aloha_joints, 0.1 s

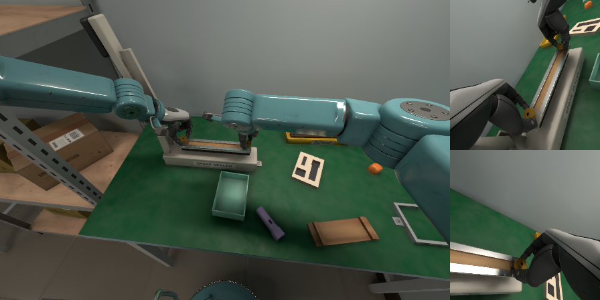R joints 92 12 -93 91 49 -99 109, 549 -50 109, 0 1 -100, 85 -52 0, 11, tips 14 29 124, 16 64 125, 6 45 63. L joints 120 39 -131 101 76 -28 41, 560 166 110, 0 0 -100, -85 53 0, 10, tips 16 -29 124, 16 -65 125, 7 -45 63. Torso joints 283. Base. Camera 156 4 516, 66 3 -75, 5 -100 0
[2.094, 0.682, -2.292, 1.771, 1.330, -0.495, 0.713, 0.11, 0.016, -0.029, 0.124, 0.016, -0.065, 0.125, 0.007, -0.045, 0.063, 1.605, 0.211, -1.619, 1.583, 0.855, -1.721, 1.904, 0.11, 0.014, 0.029, 0.124, 0.016, 0.064, 0.125, 0.006, 0.045, 0.063, 0.283, 0.000, 0.000, 0.000]

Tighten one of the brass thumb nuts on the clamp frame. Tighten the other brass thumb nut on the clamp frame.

[2.094, 0.681, -2.290, 1.769, 1.324, -0.501, 0.728, 0.00, 0.016, -0.038, 0.122, 0.017, -0.057, 0.122, 0.007, -0.045, 0.063, 1.607, 0.208, -1.617, 1.576, 0.859, -1.720, 1.897, 0.00, 0.016, 0.038, 0.122, 0.017, 0.057, 0.123, 0.006, 0.045, 0.063, 0.283, 0.000, 0.000, 0.000]
